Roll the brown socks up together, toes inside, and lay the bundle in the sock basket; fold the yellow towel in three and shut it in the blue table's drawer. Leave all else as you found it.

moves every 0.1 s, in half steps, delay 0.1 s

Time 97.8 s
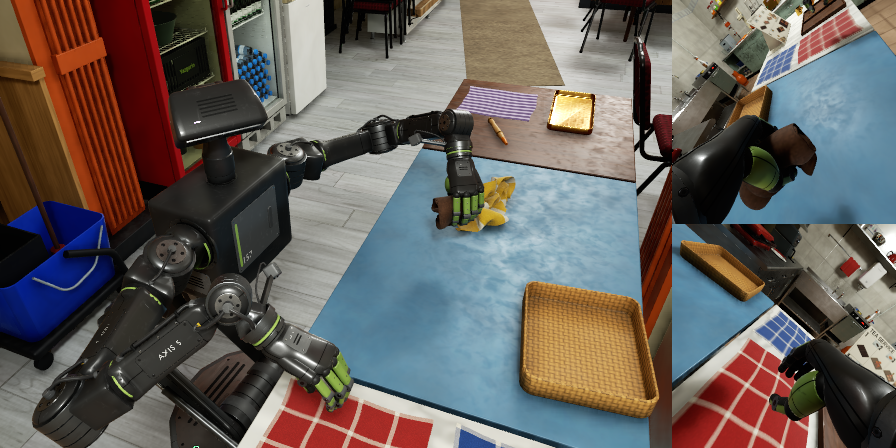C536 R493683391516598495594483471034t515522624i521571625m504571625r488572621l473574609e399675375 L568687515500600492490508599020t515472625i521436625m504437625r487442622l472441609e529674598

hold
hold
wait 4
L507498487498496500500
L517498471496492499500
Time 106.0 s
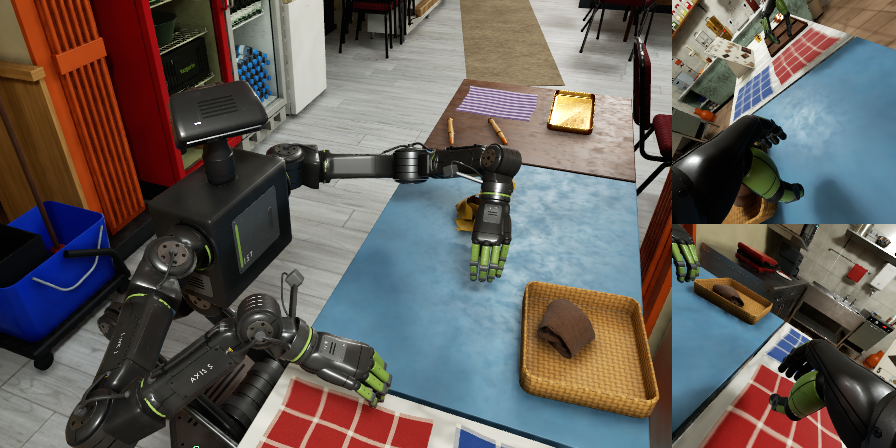C536 R509685396527595513594477476034t515522624i521571625m504571625r488572621l473574609e410683374 L573690476501600498532501595072t515497624i521410625m504409625r488409622l473411609e545673554

R501498504500500498500 L494500507
hold
R498498501 L500498502500500502500
hold
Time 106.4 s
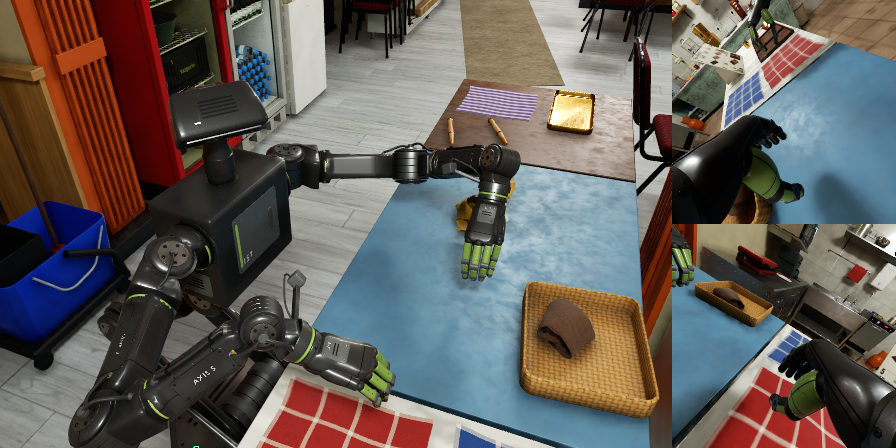C536 R510685396528595515594476476034t515522624i521571625m504571625r488572621l473574609e410683374 L571691477500600500538500592072t515497624i521410625m504409625r488409622l473411609e545673554

hold
B499504501
B495513504
B490526507
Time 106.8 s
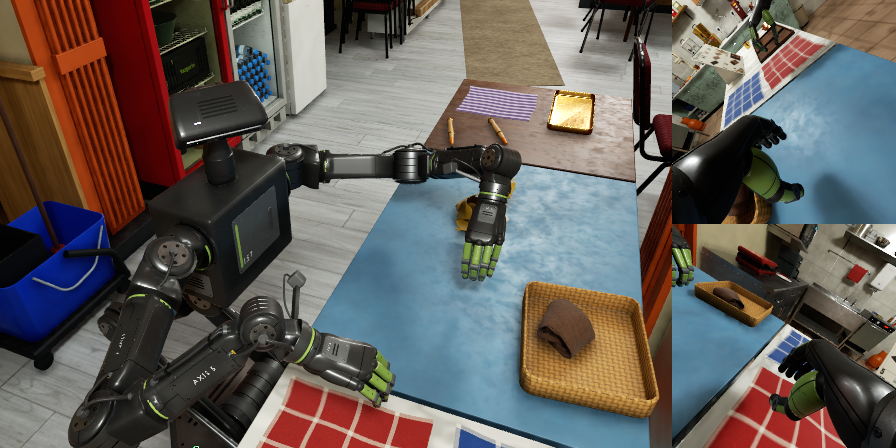C536 R510686396528595515594476476034t515522624i521571625m504571625r488572621l473574609e410683375 L571691478500600500538500592072t515497624i521410625m504409625r488409622l473411609e545674555

L501498513498500500500 B485538510
B482548513
B479555515
B478558515
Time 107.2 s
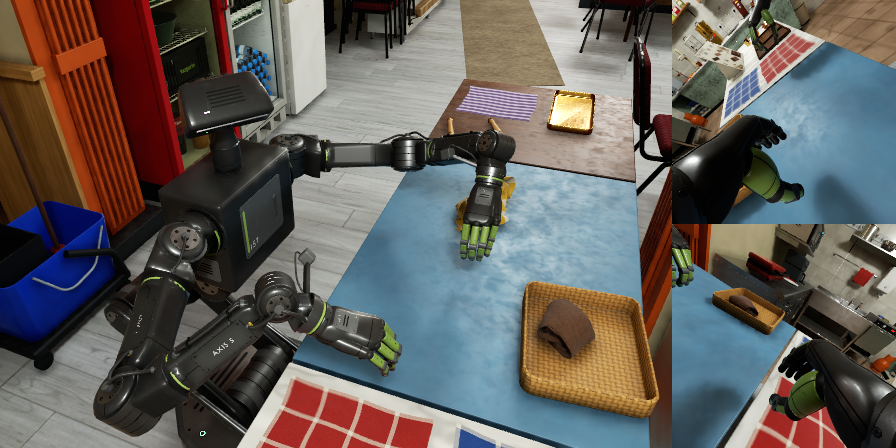C536 R515685415528595516595476479034t515522624i521571625m504571625r488572621l473574609e416683390 L574691498500600500536500593072t515497624i521410625m504409625r488409622l473411609e545674575

B479556515
B480552514
B482546512
B486537510
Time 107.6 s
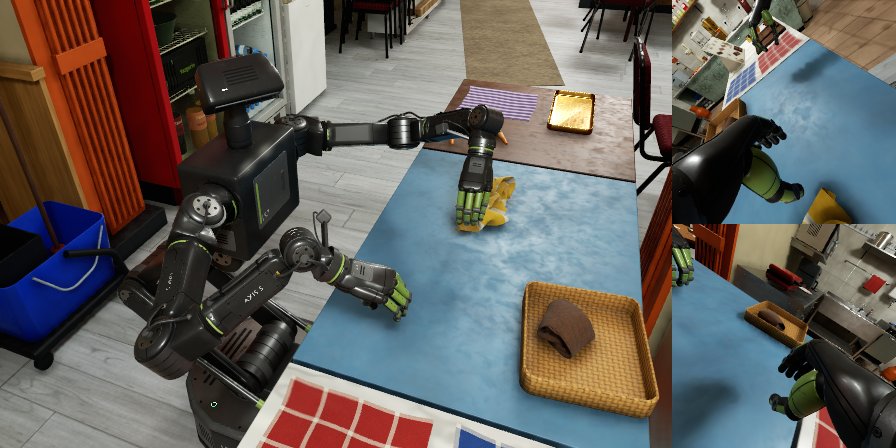C536 R522685445527595517596476483034t515522624i521571625m504571625r488572621l473574609e424683415 L577691531500600499531501595072t515497624i521410625m504409625r488409622l473411609e545674605

B491525507
L498498493 B496512503
hold
hold
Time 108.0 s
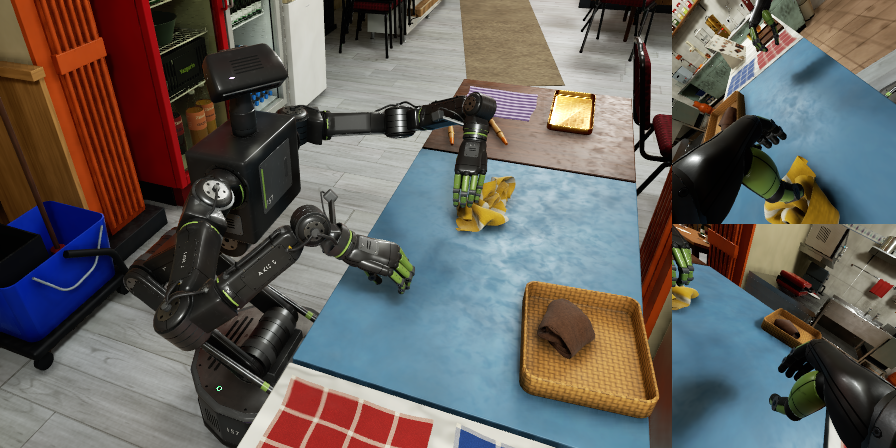C536 R525685460526595517596476485034t515522624i521571625m504571625r488572621l473574609e427683428 L578691547500600499529501596072t515497624i521410625m504409625r488409622l473411609e544674620

hold
hold
hold
hold
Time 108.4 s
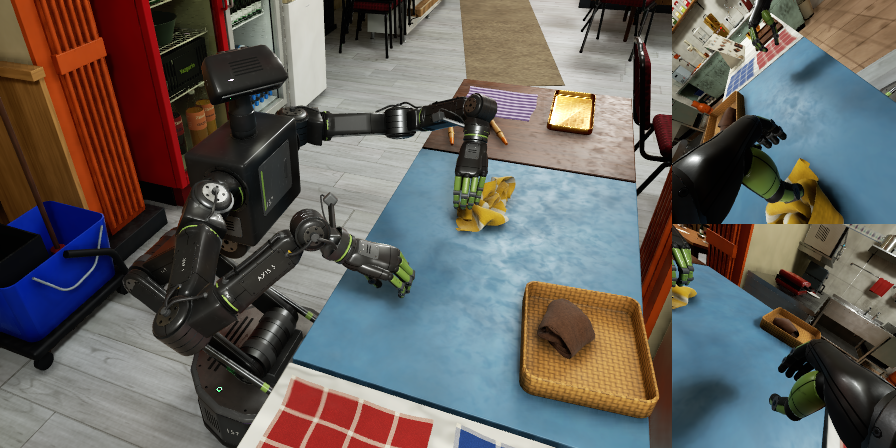C536 R525686459527595518596476485034t515522624i521571625m504571625r488572621l473574609e427683427 L577691545500600500529500596072t515497624i521410625m504409625r488409622l473411609e544674620

hold
hold
L500506498500506500500t500491500i500508500m500508500r500508500l500506500
L503516497500512500500t500487500i500512500m500512500r500512500l500510500
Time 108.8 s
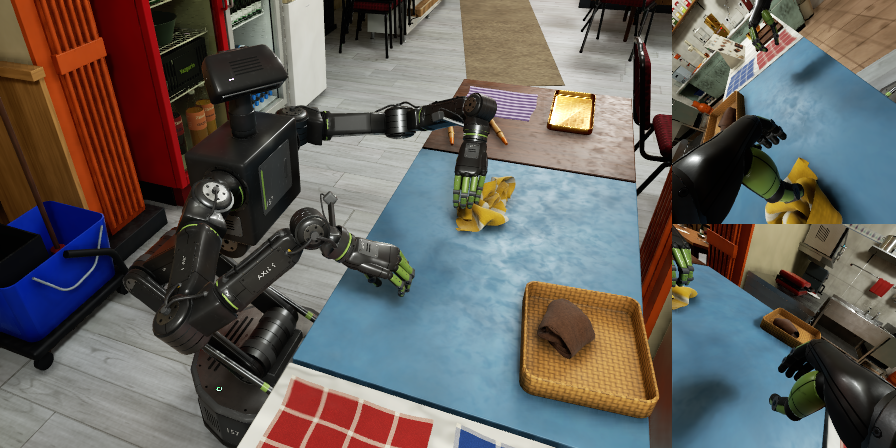C536 R524685459527595517596476485034t515522624i521571625m504571625r488572621l473574609e427683428 L577691546500600500530500595072t515497624i521410625m504410625r488410622l473411609e544674620

L504528493500520500500t500488500i500512500m500512500r500512500
L507534489500524500500t500489500i500511500m500512500r500511500l499508499
L507538487500526500500t501491499i500505499m500502499r500505500l499503500
L507538487500528498500t500499500i500504500m500504500r500504500l500503500
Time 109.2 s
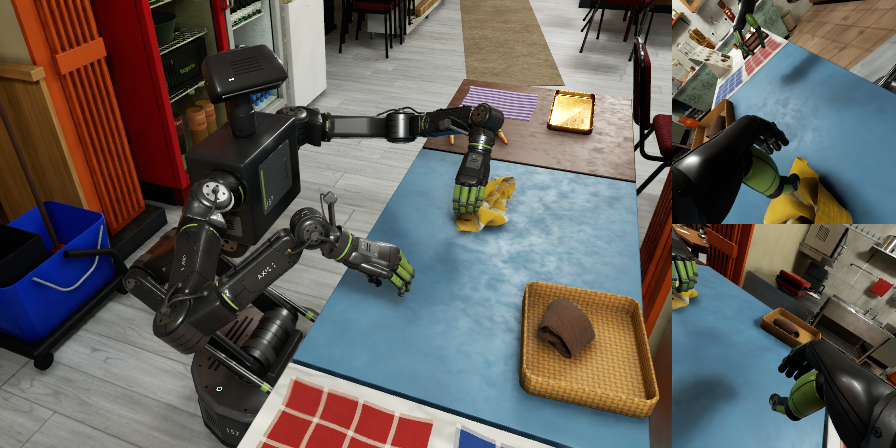C536 R525685459527595517596476485034t515522624i521571625m504571625r488572621l473574609e427683428 L579696544500600500542500591045t515483624i521423626m504423625r488423622l473422609e545675615

L506536491500526498500t500499500m500501500
L506534493500522500500t501484497i500510499m501506500
L505534497500512500500t500498500i500501500m500502500
L502532500500506498500t501488498i500507499m500504500
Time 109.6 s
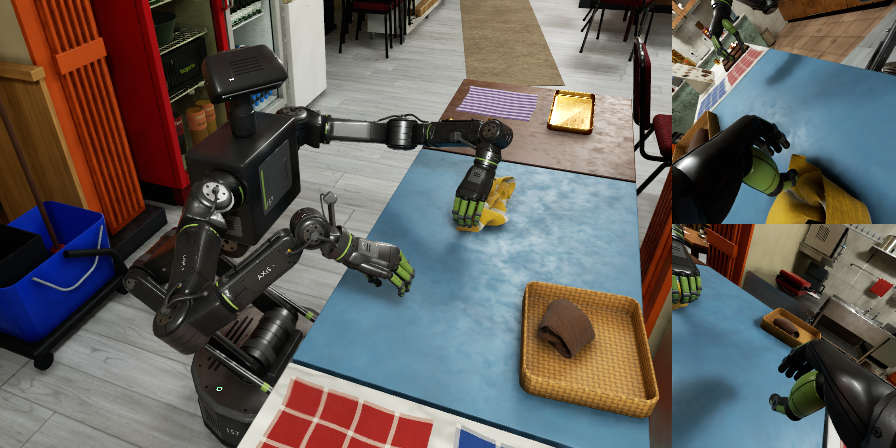C536 R525685459527595518596476485034t515522624i521571625m504571625r488572621l473574609e427683428 L581706541500600500559500581028t516472623i521431625m504428625r488427622l473425609e545677607

L504526507t499508502i500496501m500499501
L507518514500500500500t499506501m500499500
L509510515t499508501
L507504512i500498500
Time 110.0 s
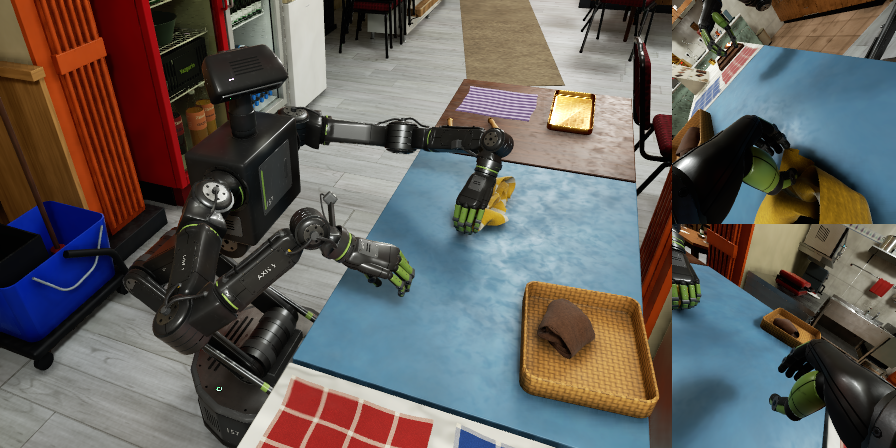C536 R524685459527595518596476485034t515522624i521571625m504571625r488572621l473574609e427683428 L582711542500600500560499580031t515475624i521430625m504428625r488427622l473425609e545679606

L504500507
hold
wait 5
L497500503
L497504503
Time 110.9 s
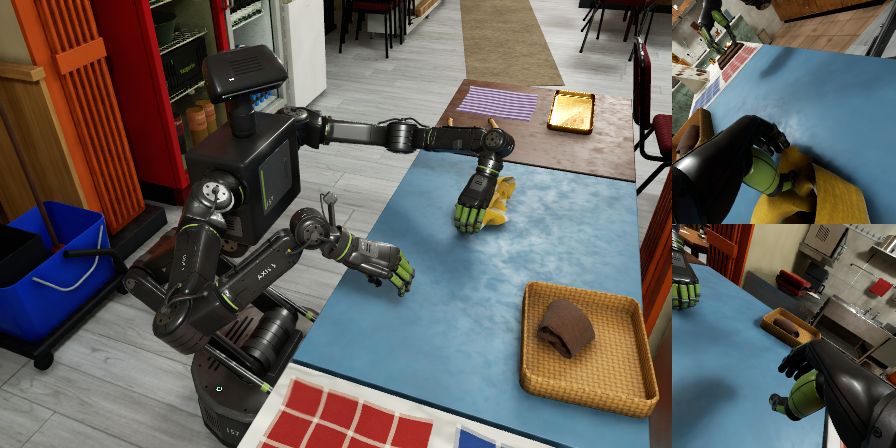C536 R524685459527595518596476485034t515522624i521571625m504571625r488572621l473574609e427683428 L583712544500600500560499580036t515478624i521428626m504428625r488427622l473425609e545679607

L500506502
L500504502
L500502502
hold
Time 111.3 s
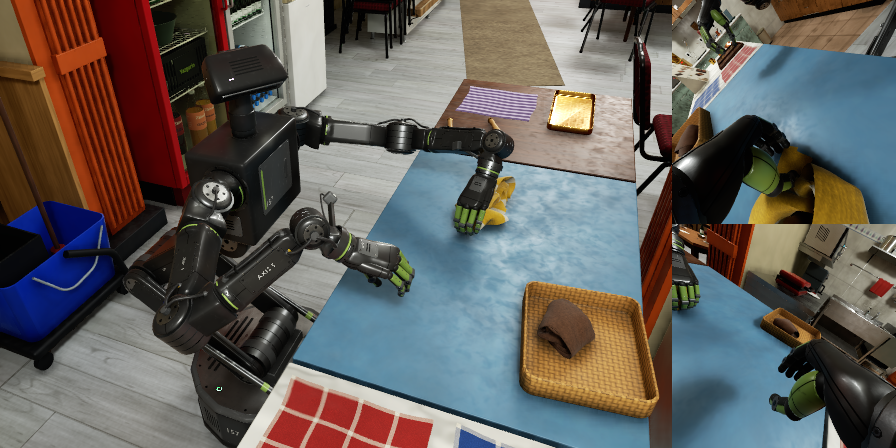C536 R524685459527595518596476485034t515522624i521571625m504571625r488572621l473574609e427683428 L583713544500600500560500580036t515478624i521428625m504428625r488427622l473425609e544680607

hold
L500504502
hold
hold
L500506502
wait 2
Lt500495500i500505500m500504500r500506500l500505500
hold
Lm500504500r500506500l500505500
Lt500496500i500506500m500504500r500506500l500505500
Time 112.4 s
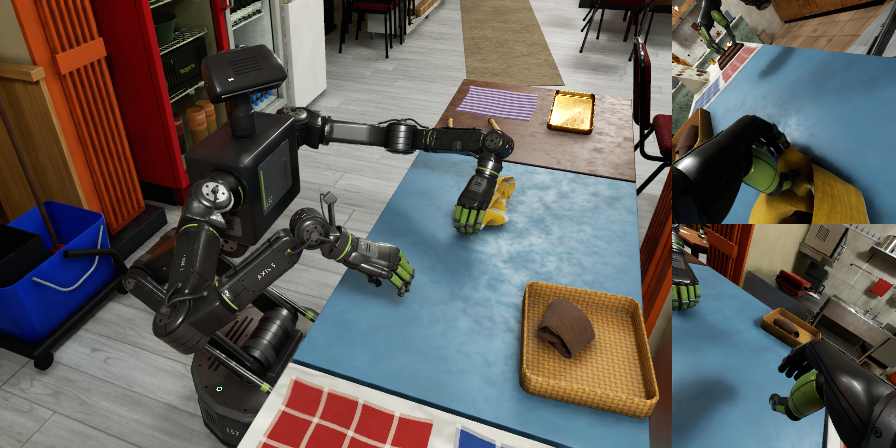C536 R524685459527595518596476485034t515522624i521571625m504571625r488572621l473574609e427683428 L583713543500600500560500580031t515476624i521429626m504431625r488431622l473429609e544680607

Lt500496500m500504500r500506500l500505500
Lt500496500i500506500m500504500r500506500l500505500
L500508506t500496500i500508499m500504500r500506500l500505500
Lt500496500m500504500r500506500l500505500
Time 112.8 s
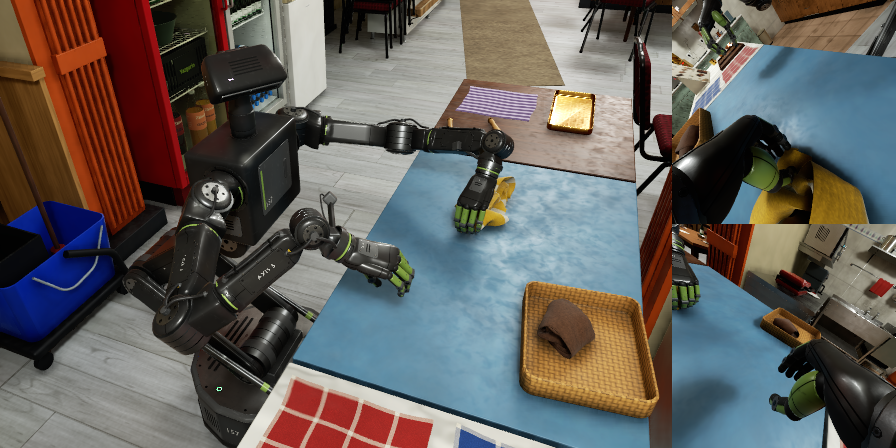C536 R524685459527595518596476485034t515522624i521571625m504571625r488572621l473574609e427683428 L583713543500600500560500580024t515472624i521432626m504435625r488437622l472434609e544680606

Lt500496500i499508499m500505500r500506500l500505500
L501506504t500495500m500505500r500506500l500505500
Lt500495500i500505500m500505500r500506500l500505500
Lt500495500i500505500m500505500r500506499l500505500
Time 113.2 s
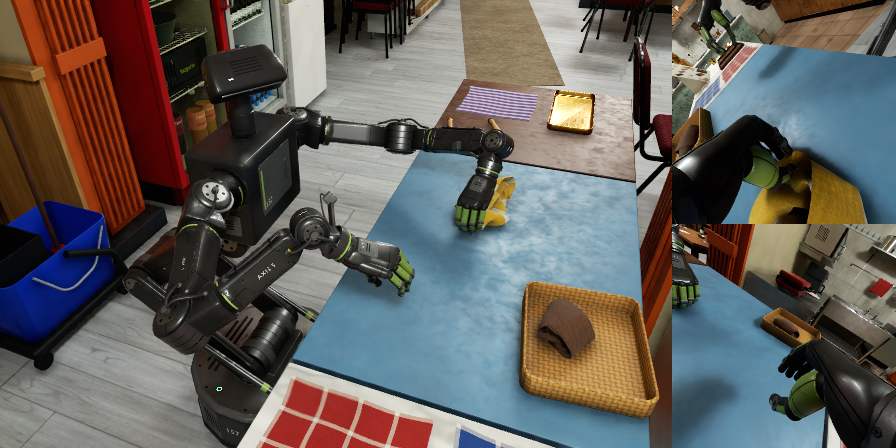C536 R524685459527595517596476485034t515522624i521571625m504571625r488572621l473574609e427683428 L583713544500600500560500580012t515468624i521440625m504441625r488445622l472441609e544680607

Lt500494500i500505500m500505500r500506499l500505500
Lt500494500i500506500m500505500l500506500
Lt500493500i500506500m500505500r500502500l500506500
Lt500492499i500506499m500505500
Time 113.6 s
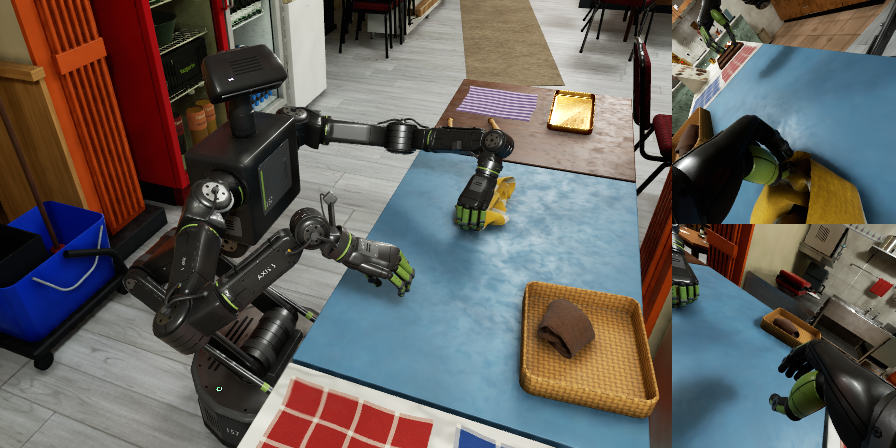C536 R524685459527595518596476485034t515522624i521571625m504571625r488572621l473574609e427683428 L583713544501600500560499580005t515465625i521444626m504446625r488452621l472446609e544680607

Lt500491499i500507498m500506500
L498506501t501486495i499507497m500503498
Lt503469486i498516493m501507495
Lt506454475i497524489m502512493
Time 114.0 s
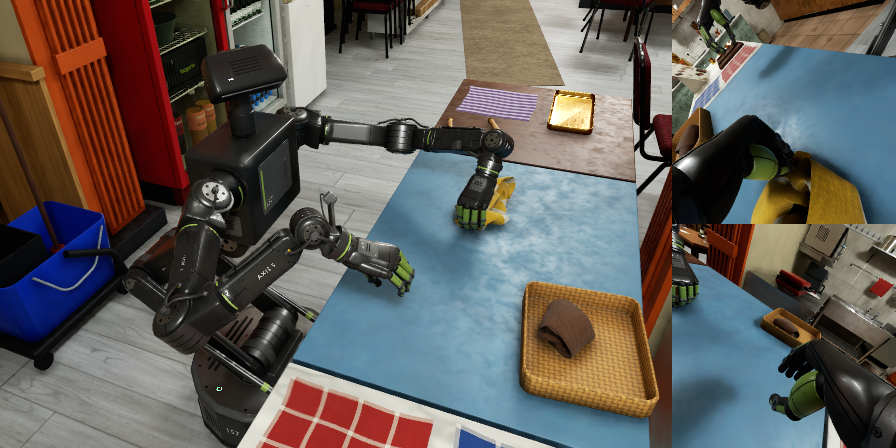C536 R524685459527595518596476485034t515522624i521571625m504571625r488572621l473574609e427683428 L583713544501600500560499580000t514462626i521448626m503450626r488453621l472451609e544680607

Lt507452472i498526487m502513493
hold
Li497527486
Lt507454473
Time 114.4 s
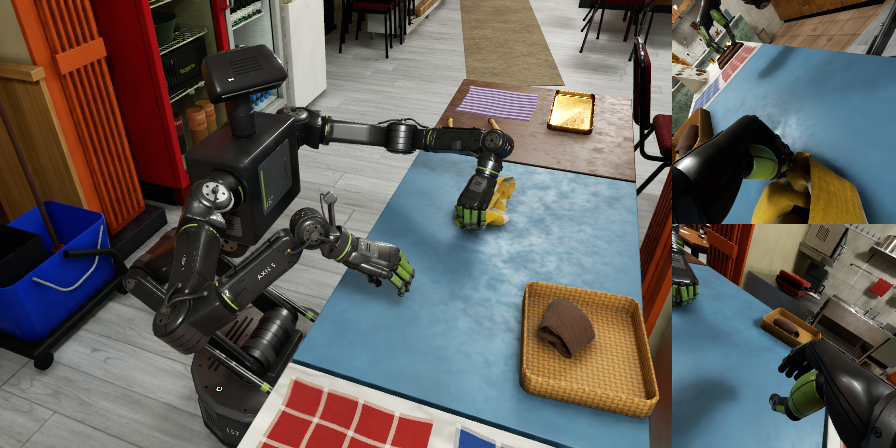C536 R524685459527595518596476485034t515522624i521571625m504571625r488572621l473574609e427683428 L583713544501600500560499580000t514459625i521448626m502452625r488453621l472451609e544680607

hold
Lt508468479m503511494
L499504504t508470480i497521488m503511494
hold
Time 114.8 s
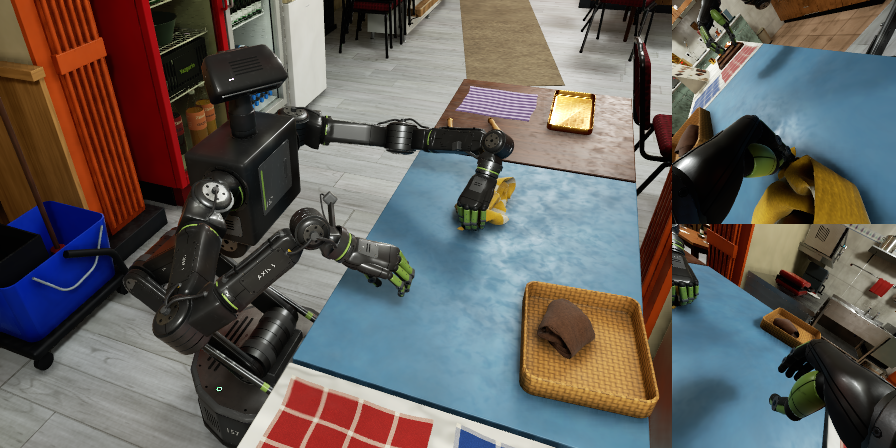C536 R524685459527595518596476485034t515522624i521571625m504571625r488572621l473574609e427683428 L583713544501600500560500580000t513444620i521454624m503452625r488453621l472451609e544680607

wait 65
L499500504t507472481i497520489
Lt505485491i498510495m501503497r499494501l499494501
L499496504t502513502i500489502m499488500r499485501l498484501
L497488503t502533505i500479502m500479501r499477501l500477500
L498476501t502533505i501475501m500483501r500483500l501483499
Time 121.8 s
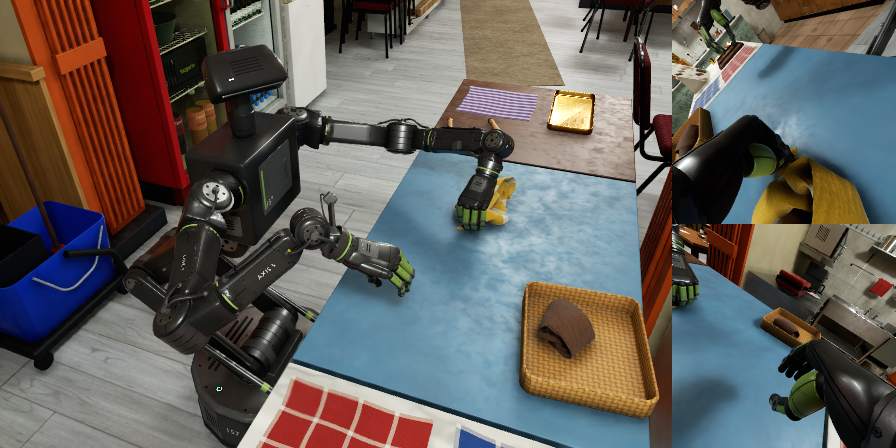C536 R525685459527595518596476485034t515522624i521571625m504571625r488572621l473574609e427683428 L583713544500600500560499580000t513443619i521452624m503449625r487447622l471445610e544680607

L498466501t502533507i501477502m500487501r501491499
L500458502t502520503i500485501m501492500r501495499l501495499
L500456502
L498466501
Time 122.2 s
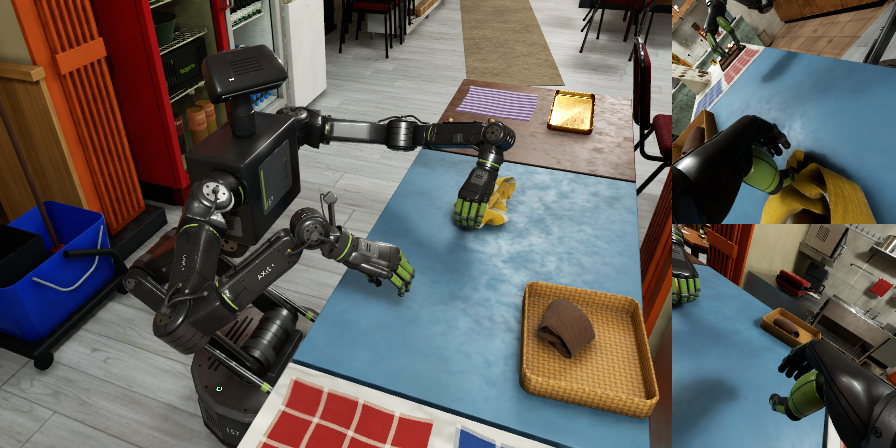C536 R525685459527595518596476485034t515522624i521571625m504571625r488572621l473574609e427683428 L583706544500600500560499580030t515475624i522429625m503432625r487430622l472428609e545677606

L498478501
L500488502
hold
hold
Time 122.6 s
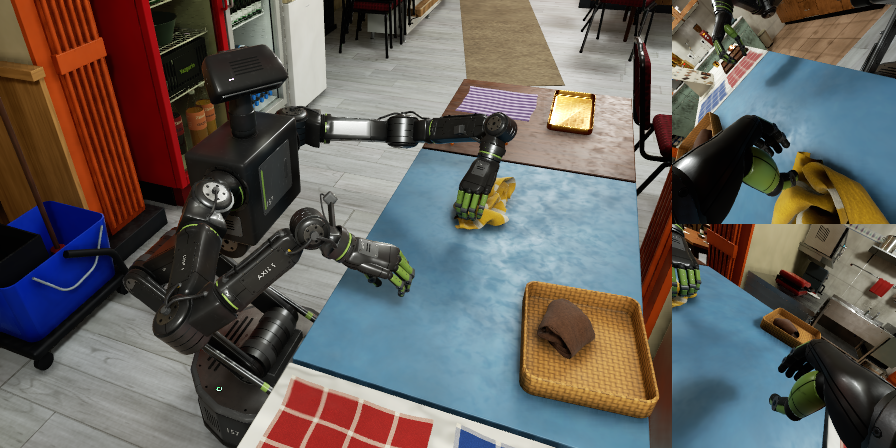C536 R524685459527595518596476485034t515522624i521571625m504571625r488572621l473574609e427683428 L583701544500600500560500580035t515478625i521428625m504428625r487427622l472426609e545674605

hold
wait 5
L495506497
L489516493
L488526491502498499500
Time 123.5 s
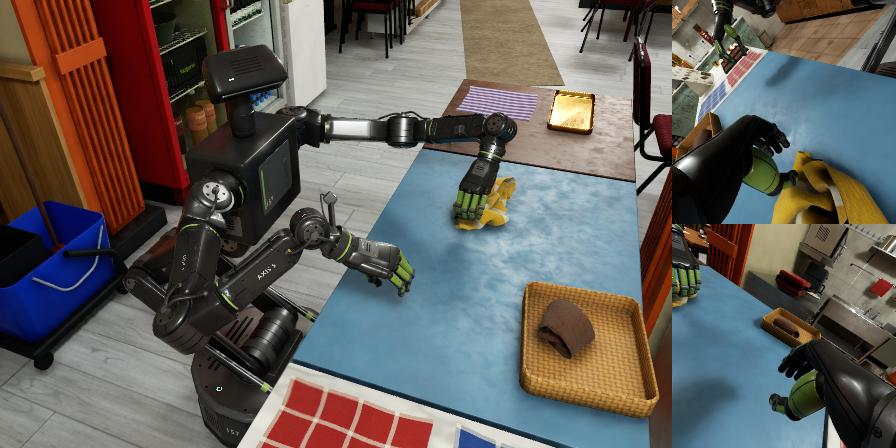C536 R525685459527595518596476485034t515522624i521571625m504571625r488572621l473574609e427683428 L583701544500600500560499580035t515478625i521428625m504428625r487427622l472426609e545674605

L490534491
L495534497
L501528504
L504518509
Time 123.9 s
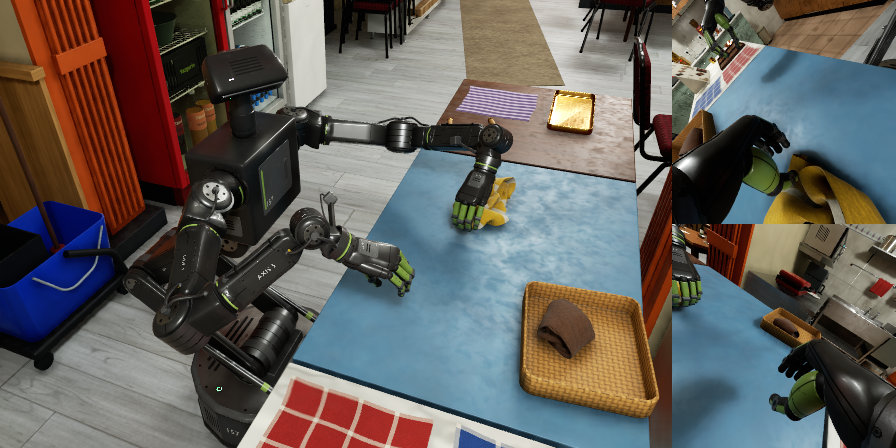C536 R524685459527595518596476485034t515522624i521571625m504571625r488572621l473574609e427683428 L581709541501600502559498580035t515478625i521428625m504428625r487427622l472426609e545679606

L504510509
L502504507
hold
hold
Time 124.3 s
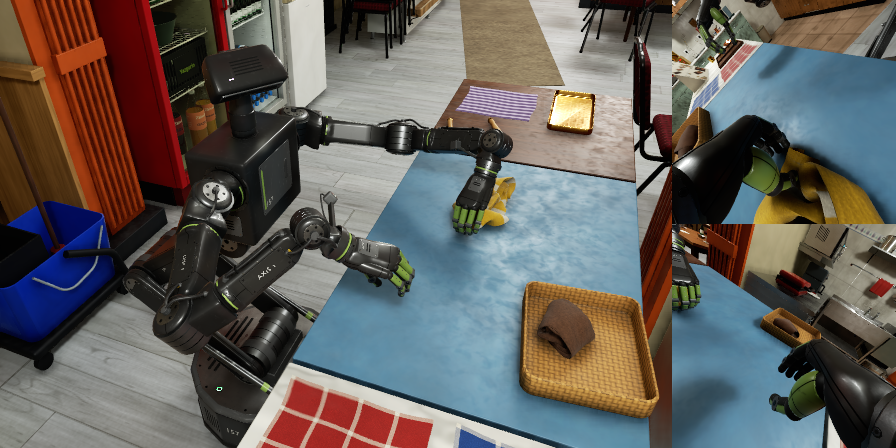C536 R525685459527595518596476485034t515522624i521571625m504571625r488572621l473574609e427683428 L582712543501600502559498580035t515478625i521428625m504428625r487427622l472426609e544680607

hold
L500500502
L500504502
L498506501
L498506501
L499506504
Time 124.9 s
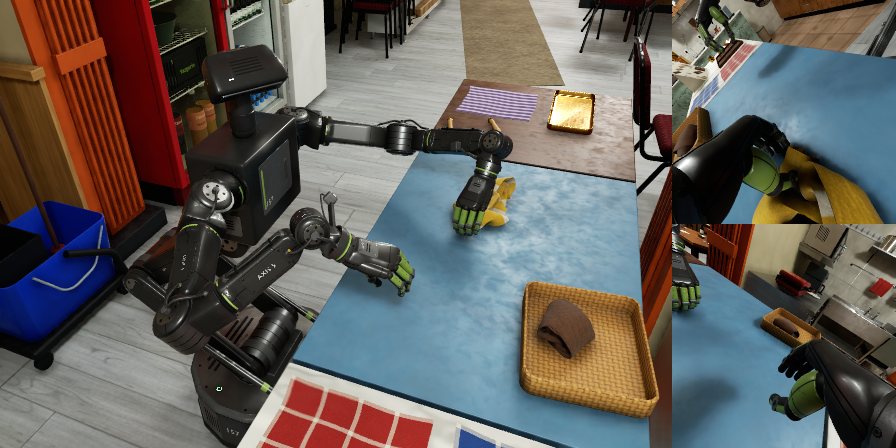C536 R524685459527595518596476485034t515522624i521571625m504571625r488572621l473574609e427683428 L582713543501600501559498580035t515478625i521428625m504428625r487427622l472425609e544681607

Lt501500500
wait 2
Li499499500
Lt501494500i500504500m500505500r500505500l500506500
L501506504
L500506506m500505500r500505500
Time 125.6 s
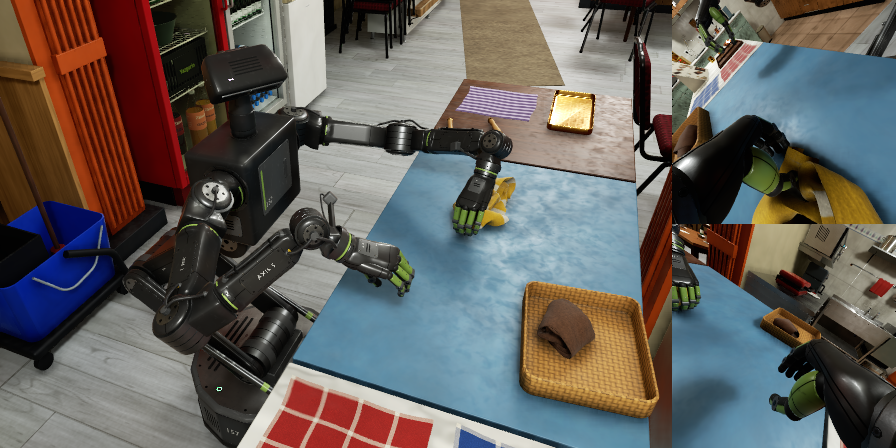C536 R524685459527595518596476485034t515522624i521571625m504571625r488572621l473574609e427683428 L582713543501600501559498580035t514478625i521428625m504429625r487428622l472427609e544681607

L500508506t500494500i500505500m500505500r500505500l500505500
L500508506i500504500m500505500r500505500l500505500
L502506507t501494500i500505500m500505500r500505500l500505500
L502508507t501493500i500505500m500505500r500505500l501505500
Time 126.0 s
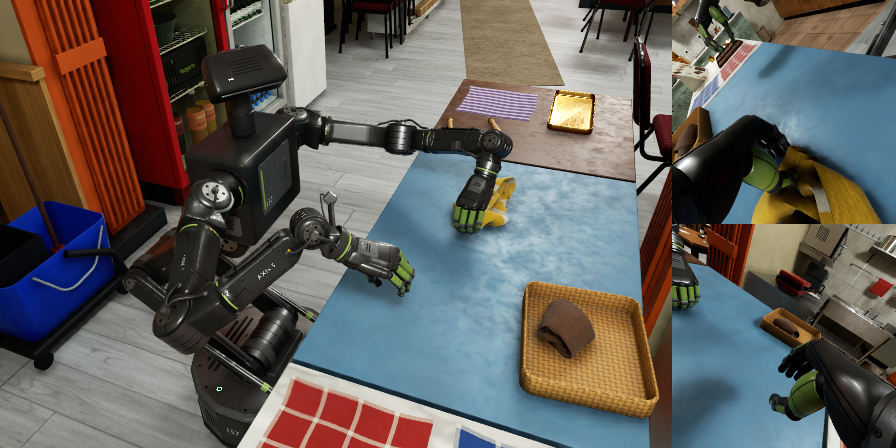C536 R524685459527595518596476485034t515522624i521571625m504571625r488572621l473574609e427683428 L582713543501600501559498580024t514474625i521433625m504436625r487435622l472434609e544681607

Li500505500m500505500r500505500l501505500
L500508506i500505500m500505500r500505500l500505500
L500508506t501499499i500505500m500505500r500505500l500504500
L502508507i500505500m500505500r500505500l500504500
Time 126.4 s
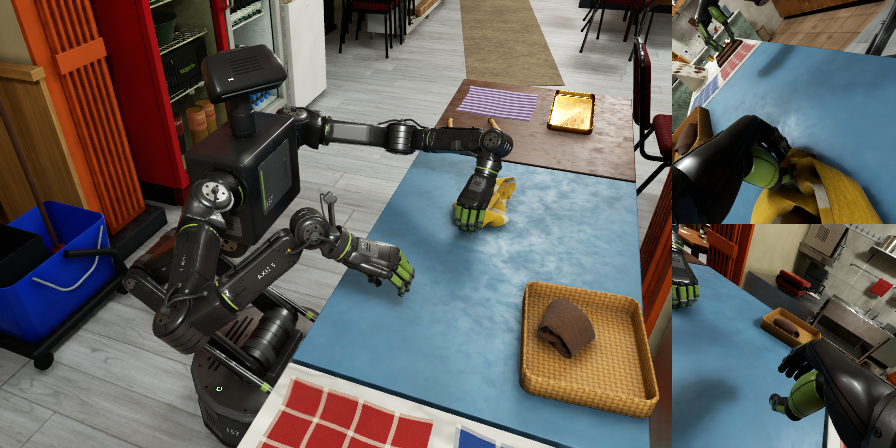C536 R524685459527595518596476485034t515522624i521571625m504571625r488572621l473574609e427683428 L583713544502600502559498580014t514470625i521439625m504442625r487441622l473440609e544680607

Li500506500m500505500r500505500l500505500
L502506507i500506500m500506500r500505500l500505500
L504508509i500507499m500506499r500505500l500505500
Li500508499m500506499r500505500l500505500
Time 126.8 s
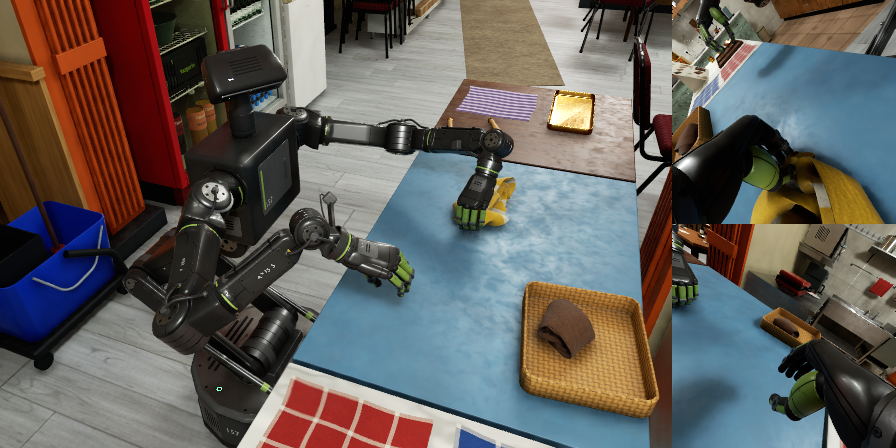C536 R524685459527595518596476485034t515522624i521571625m504571625r488572621l473574609e427683428 L583713544501600501560499580009t515470624i521443626m504447626r487448622l472446609e544680607

Li500508498r500504500
hold
Lt501484496i498509496m501504498
Lt503468487i498515493m501508496
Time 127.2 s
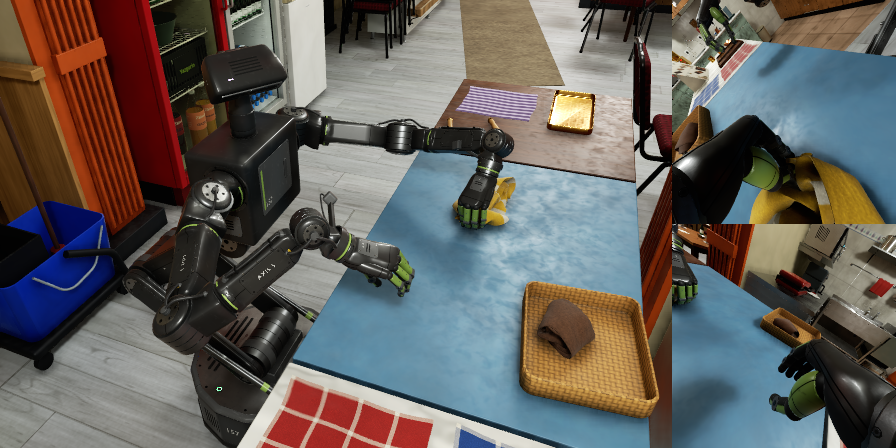C536 R524685459527595518596476485034t515522624i521571625m504571625r488572621l473574609e427683428 L583713545501600501559499580001t515469624i522452625m504453625r487453622l472451609e544680607

Lt506456477i497521488m501512493
Li498523487
Lm501512493
Lt506459477
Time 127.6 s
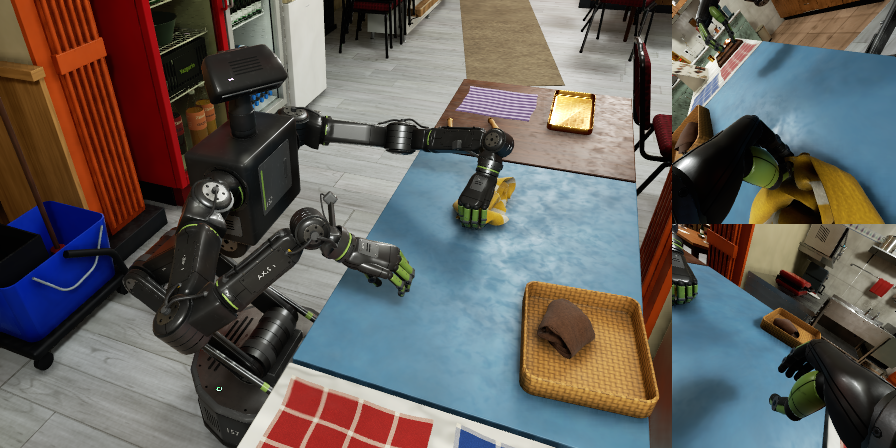C536 R525685459527595518596476485034t515522624i521571625m504571625r488572621l473574609e427683428 L584713545501600501559498580000t515465624i521450626m505453625r487453622l472451609e544680607

L498496501500498500500i497526486
L496494501500494500500t506459477
L496488501500486500500
L494472499500474502500t506460477
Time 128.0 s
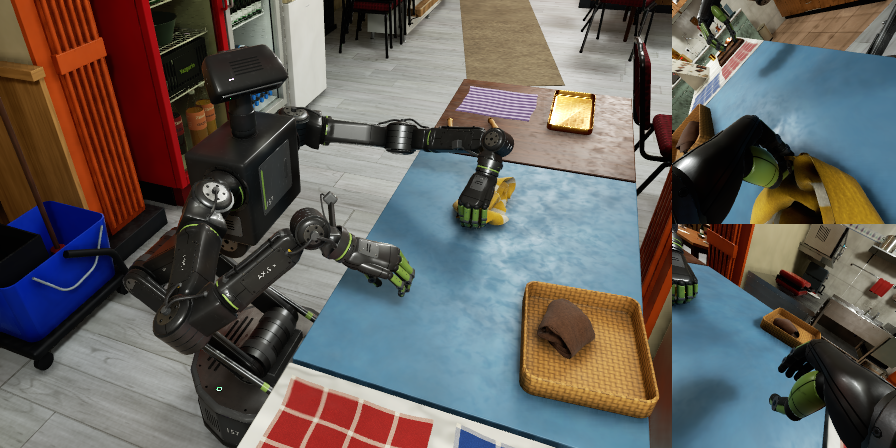C536 R525685459527595518596476485034t515522624i521571625m504571625r488572621l473574609e427683428 L584713545501600501558498581000t515463623i521449626m505454625r487453622l472451609e544680608

L492454492498466501500
L489440487496458499500
L484430482496450499500
L482422475494444499500
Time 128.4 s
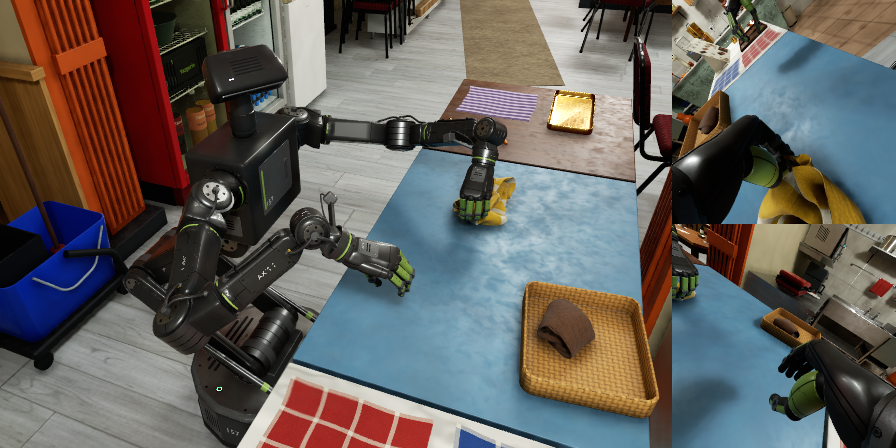C536 R525685459527595518596476485034t515522624i521571625m504571625r488572621l473574609e427683428 L582704543500600501536499593000t515462623i522449626m505454625r487453622l472451609e544680614

L478418466492442498500
L473414458490440498500i496528485e500468516
L472412456490436498500
L470410455490436498500
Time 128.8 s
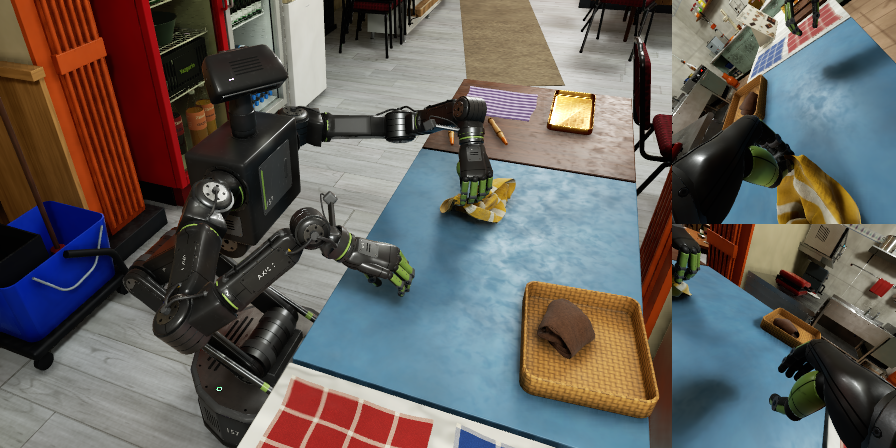C536 R524685459527595517596476485034t515522624i521571625m504571625r488572621l473574609e427683428 L578689537502600497500503600000t515462623i522448626m505454625r487453622l472451609e544675618

L470410453488436497500
L470410453488436497500
L470412453490438498500
L471420451491442496500
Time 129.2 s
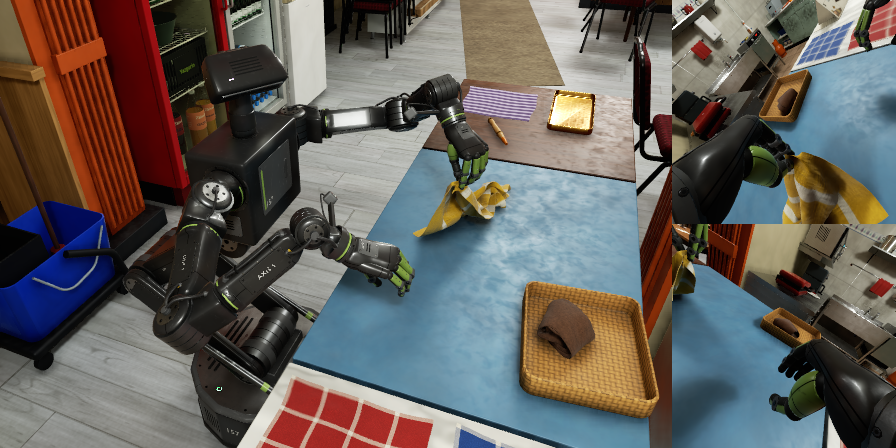C536 R524685459527595518596476485034t515522624i521571625m504571625r488572621l473574609e427683428 L573670526507599491454511588000t515461623i522448626m505455625r487453622l472451609e545664613

L471432451493446496500
L471448450495452497500
L470460447495458497500
L470472445497464497500e470446431
